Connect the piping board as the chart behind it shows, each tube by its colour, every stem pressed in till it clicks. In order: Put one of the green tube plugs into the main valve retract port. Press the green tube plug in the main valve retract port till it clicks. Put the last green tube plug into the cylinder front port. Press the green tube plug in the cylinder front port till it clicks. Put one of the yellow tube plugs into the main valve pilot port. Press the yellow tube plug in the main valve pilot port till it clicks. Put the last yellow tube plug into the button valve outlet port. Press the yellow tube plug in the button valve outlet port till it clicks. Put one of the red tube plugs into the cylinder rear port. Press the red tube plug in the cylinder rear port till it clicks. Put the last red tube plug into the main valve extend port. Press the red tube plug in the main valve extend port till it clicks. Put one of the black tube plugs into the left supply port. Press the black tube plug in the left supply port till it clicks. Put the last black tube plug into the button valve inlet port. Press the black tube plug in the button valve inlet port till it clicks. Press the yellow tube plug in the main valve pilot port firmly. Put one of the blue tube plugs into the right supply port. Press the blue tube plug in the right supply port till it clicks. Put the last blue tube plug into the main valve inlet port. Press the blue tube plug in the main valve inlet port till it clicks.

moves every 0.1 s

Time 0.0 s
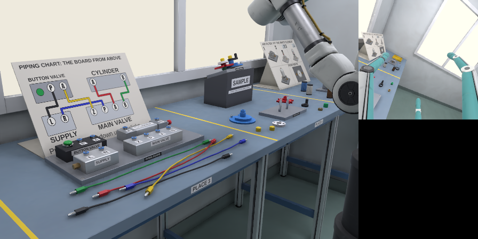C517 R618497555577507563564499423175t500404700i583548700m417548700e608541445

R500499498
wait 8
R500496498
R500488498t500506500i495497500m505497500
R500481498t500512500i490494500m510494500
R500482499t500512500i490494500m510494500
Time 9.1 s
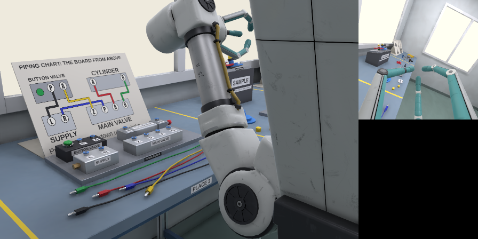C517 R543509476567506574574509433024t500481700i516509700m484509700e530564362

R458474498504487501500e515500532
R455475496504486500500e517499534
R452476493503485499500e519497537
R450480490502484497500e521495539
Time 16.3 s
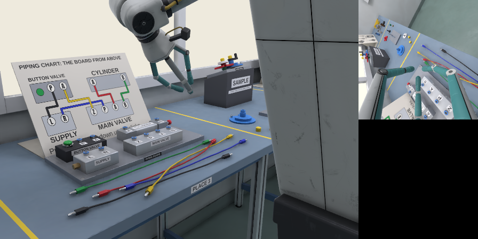C517 R505547482546573551451569446024t500481700i516509700m484509700e557459441

R514538511501501502500
R517548515501501504500e512524505
R518555516501500505500e514530505
R518555516501500505500e517538505
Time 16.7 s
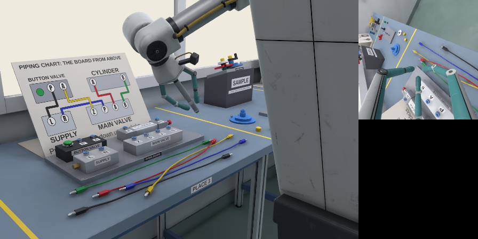C517 R510561487545574551448568447024t500481700i516509700m484509700e560467442

R516549514501500504500e516539504
R512541512501500504500
R509531509e509527501
R506523506e509524500
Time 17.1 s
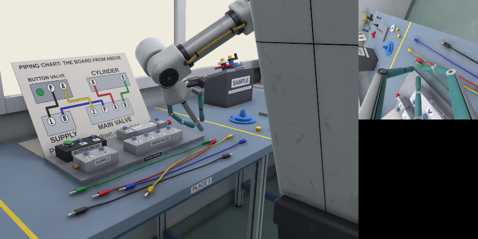C517 R514576491542575551446566448024t500481700i516509700m484509700e564478443

R504514503e506518500
Re504512500
hold
hold
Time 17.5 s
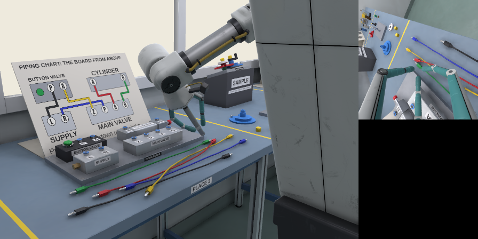C517 R515580493541575552445566448024t500481700i516509700m484509700e566483443

hold
R504506503501497499500t500503500i498499500m502499500
R508514507502494498500t500505499i494497498m506497498
R512521511503492498500t500502500i499499500m501499500e510515499
R513522512503492498500e513520498
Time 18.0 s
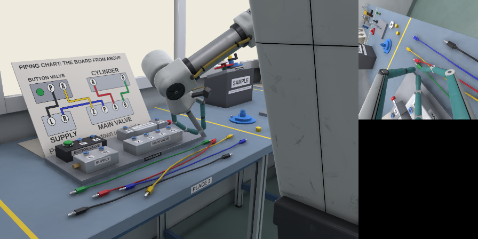C517 R517584495540574555449567446016t500485699i512507699m488507699e567485443

R512520512502493498500i502501501m498501501e512519498
R510516511
R507512509
R505508507501499500500i499500500m501500500
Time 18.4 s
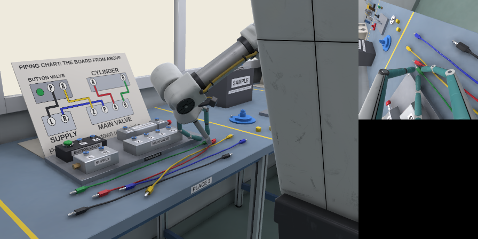C517 R520590499538572558453569445019t500484700i514508699m486508699e570490443

R503505503t500505498i494497498m506497498
R501503501t500502500i498499500m502499500
R500502500t500503499i496498499m504498499
R500501499t500508497i490494496m511494496
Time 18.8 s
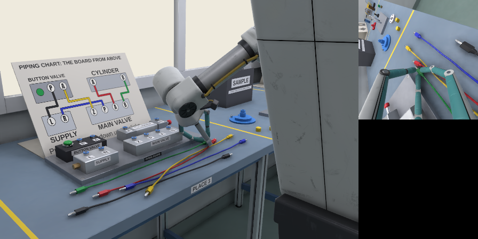C517 R521592501537572559454569445013t500487699i511506699m489506699e570491443

Rt500506498i493496497m507496497
Ri493497498m507497498
R500499499t500501500i492498497m508498497
Rt500503499i490497497m509497497
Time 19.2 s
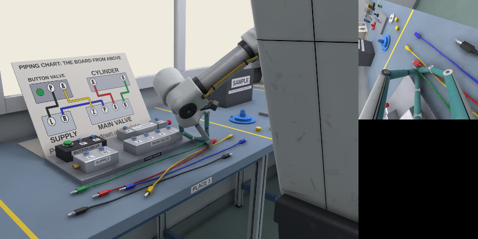C517 R521593501537572559454569445004t500493697i509503698m491503698e570491442

Rt500504499i489496496m511496496
Rt500504499i488496496m512496496
Rt500504498i486495495m513495495
Rt500505498i485495494m515495494
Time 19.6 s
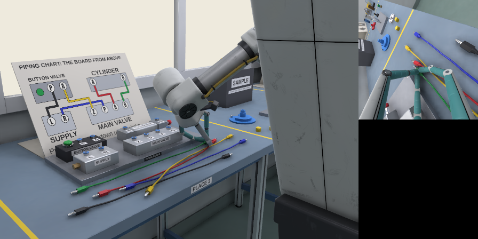C517 R521593501537572559454569445002t500495696i509502698m491502698e570491442

Rt500506498i483494494m516494494
Rt500506498i482493493m518493493
Rt500507497i481493492m519493492
Rt500508496i480492491m520492491
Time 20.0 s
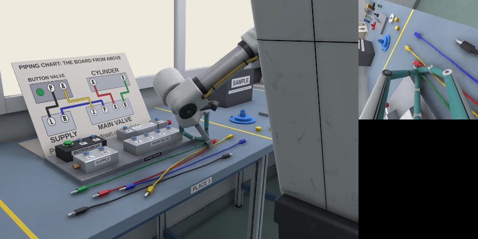C517 R521593501537572559454569445002t500496696i509502698m491502698e570491442

Rt500509496i479491490m521491490
Ri478491490m522491490
Rt500510496i477490489m523490489
Ri476490489m524490489
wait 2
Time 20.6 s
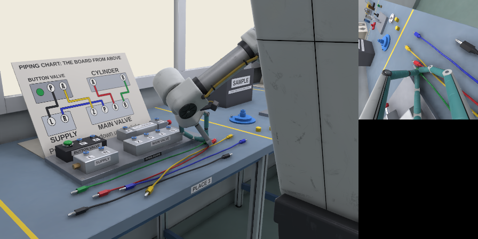C517 R521593501537572559454569445001t500497695i509502698m491501698e570491442

R499486499t500511496i475489488m525489488
R497475499500501502500
R495470500500506507500t500511495i474489487
R495473499500511513500
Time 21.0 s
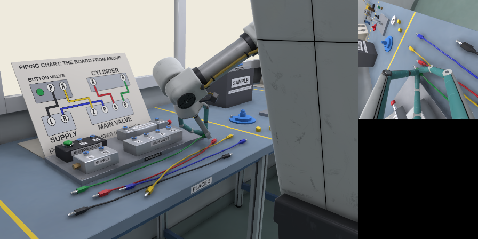C517 R520586501536574557449567446001t500497695i509502698m491501698e572489443

R495479500500514517500
R496483500500515519500
R496486500501515519500
R496486500501515519500
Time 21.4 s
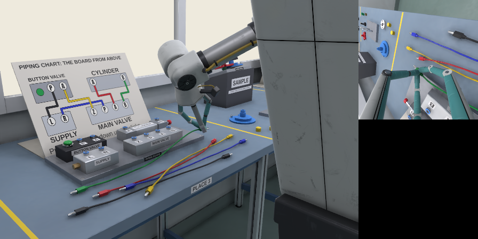C517 R518581501529580552427554457000t500498694i509502698m491502698e578487443

R496487499500515519500
R496488499500515520500
R495488499500515520500e518495498
R495489500500516520500
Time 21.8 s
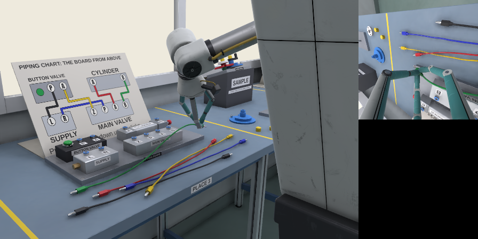C517 R516578501519586548411535472000t500498694i509502698m491502698e585486442

R494488500500516519500
R494489499501515519500
R494489499501515520500
R495490499500515520500
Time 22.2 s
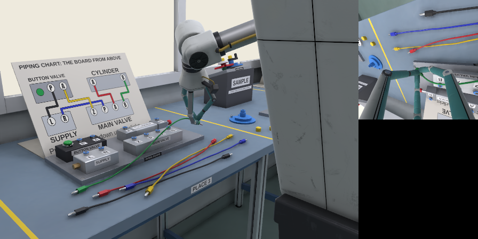C517 R513575501507588546401513489000t500498694i509502698m491502698e591485441

R494490499500515520500
R494490499500515519500
R494491499500515519500
R493491498500515520500
